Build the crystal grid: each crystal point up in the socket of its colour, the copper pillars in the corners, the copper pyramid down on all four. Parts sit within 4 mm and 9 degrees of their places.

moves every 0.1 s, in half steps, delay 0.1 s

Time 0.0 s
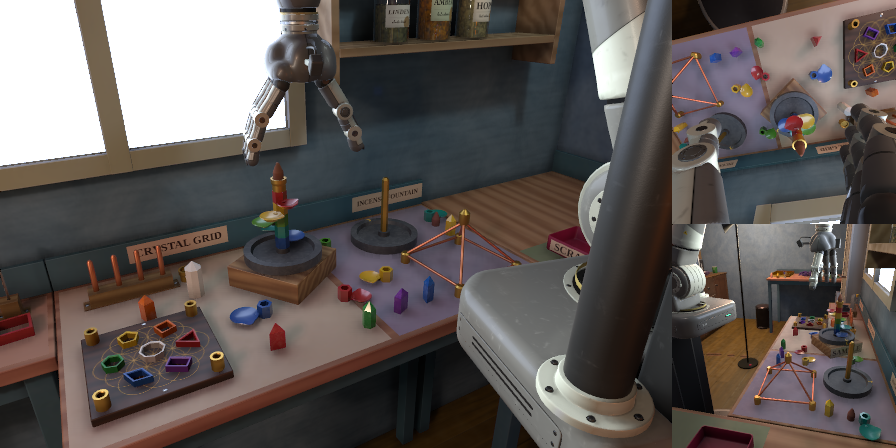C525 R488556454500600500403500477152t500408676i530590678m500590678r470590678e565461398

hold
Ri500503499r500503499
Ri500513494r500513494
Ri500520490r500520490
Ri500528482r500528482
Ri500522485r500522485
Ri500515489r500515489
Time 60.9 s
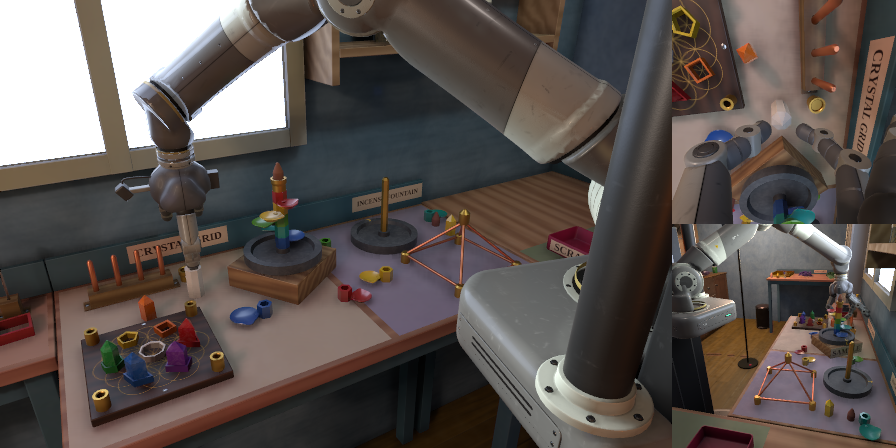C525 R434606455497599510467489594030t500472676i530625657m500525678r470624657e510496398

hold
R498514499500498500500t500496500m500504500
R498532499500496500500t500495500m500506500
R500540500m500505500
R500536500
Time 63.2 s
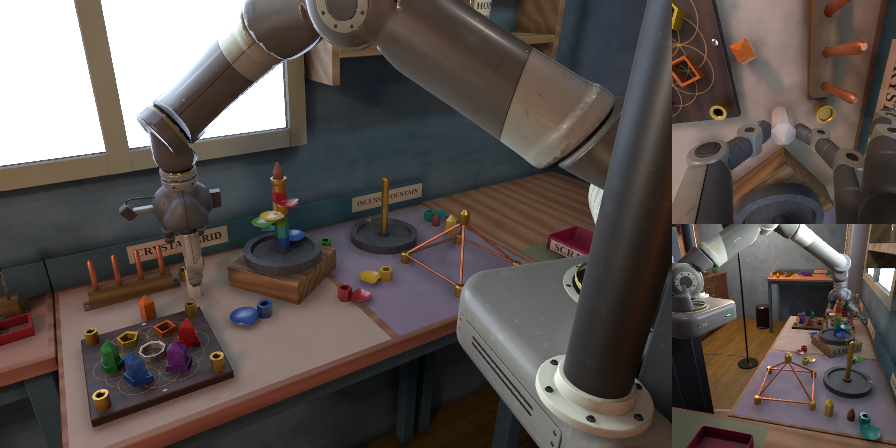C525 R434615455497599510465489593025t500473676i530612668m500522678r470618663e508500399

R500458487499504502500r500492505
R497444466500508500500i500502499r500492505
R494440442500510500500r500492505
R492450420498512499500i500499501r500492505
R491462411500514497500r500492505
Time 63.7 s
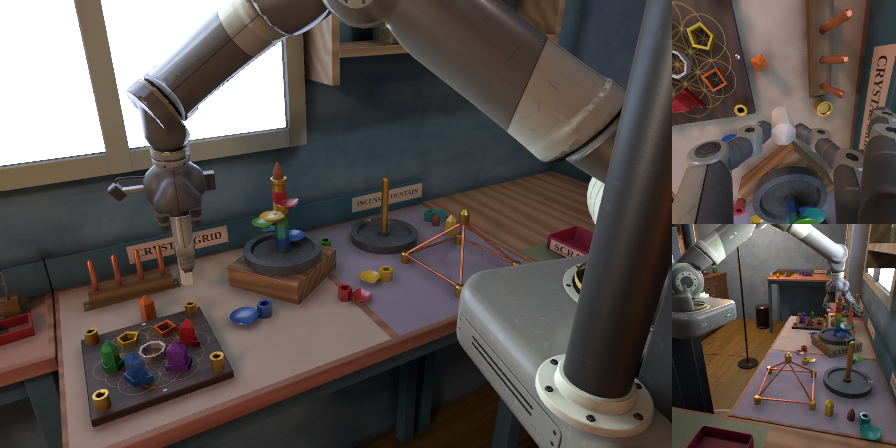C525 R433603448496599510470489595025t500474676i530609670m500522678r470606671e511493393

R491474406500514497500
R489484404500514500500
R492496404500514500500
R491506406500514500500r500501499
R490522416498512499500
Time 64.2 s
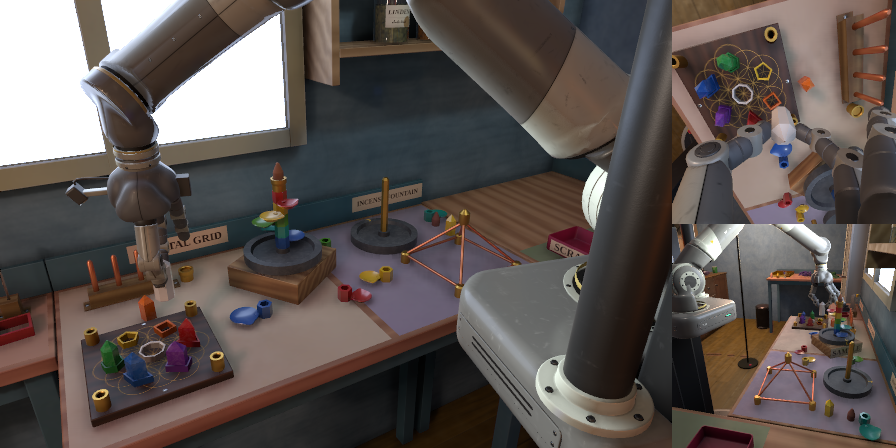C525 R430597422498599510484489598025t500474676i530607671m500522678r470598676e513486379

R492536433498508499500
R497538461500506500500r500498500e485516474
R500532482500504500500
R500516494r500497501
hold
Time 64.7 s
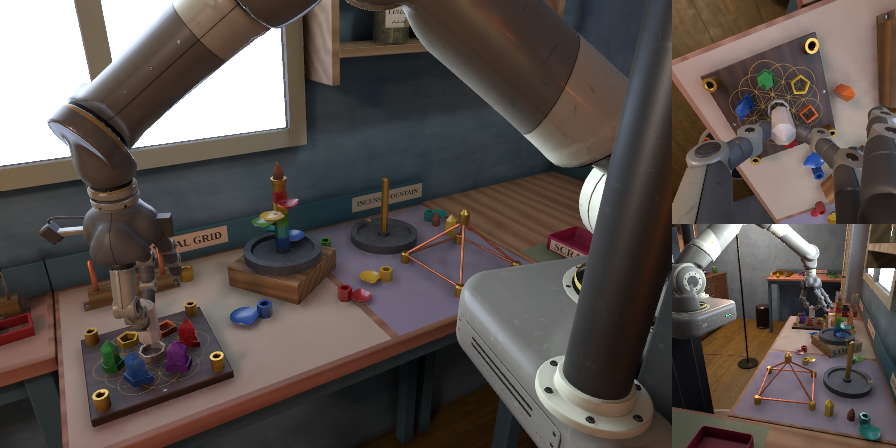C525 R428605407499599511491489599025t500474676i530607671m500522678r470597675e510489370

hold
hold
R502508501498502499500
R502518501497502497500
R502522501
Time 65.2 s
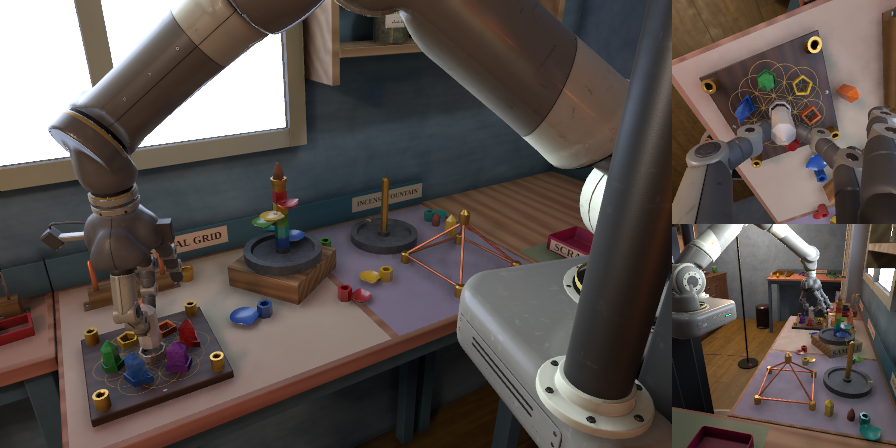C525 R428607407500600510492490599025t500474676i530607671m500522678r470595676e510490371

R500520500
R501516498
R500514500
hold
hold
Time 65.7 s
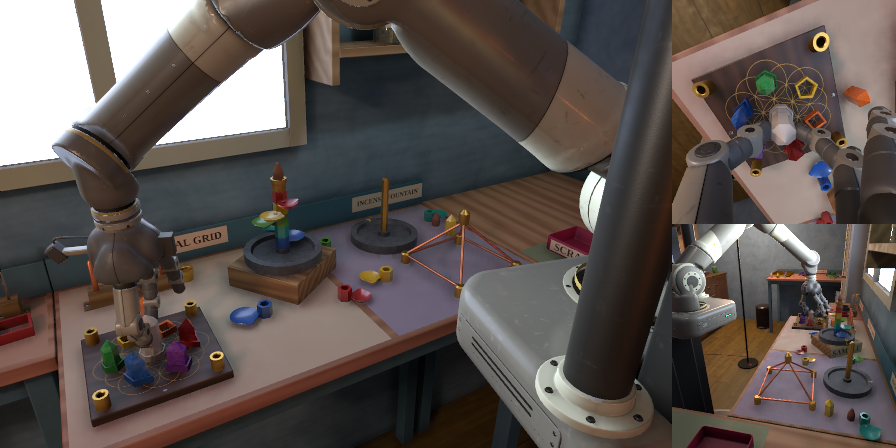C525 R428612407501600509492491599024t500474675i530607671m500522678r470595676e508492372

hold
Rt500506498m500491497r500499500
R502500501t500502499m500497499
Rt500499500m500501500r500501500
R500500500t500498500m500502500r500501500
Rt500497500m500503500
Rt500496500m500504500
Rt500494500i500508494m500506500r500514492
Rt500496500r500517491
Rt500498500i500509494r500517490
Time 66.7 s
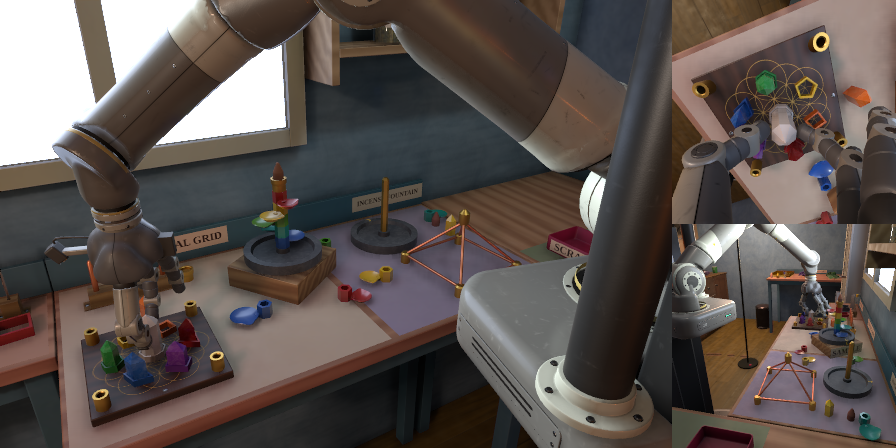C525 R428612407501600509492491599034t500469676i530608670m500527678r470598675e508493372

R500496500500502500500i500510492r500515489
R502480501500504500500i500509492r500512490
R499460504500506500500i500505496r500510492
R494446516500516500500i500505496
R487444531500528500500r500503498
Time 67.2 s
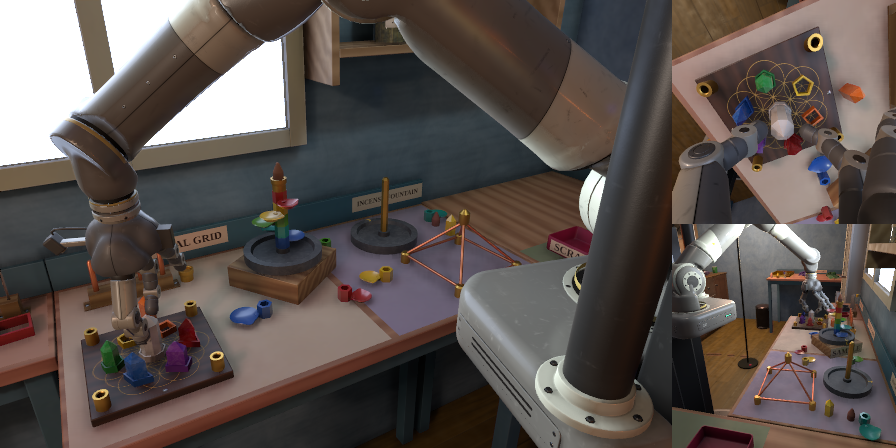C525 R428607407501600509495491599040t500467676i530619662m500530678r470622659e509491371

R480458548500536500500i500504496
R478476557501538498500
R475494560501538498500
R475506560502536501500
R478518557502536501500
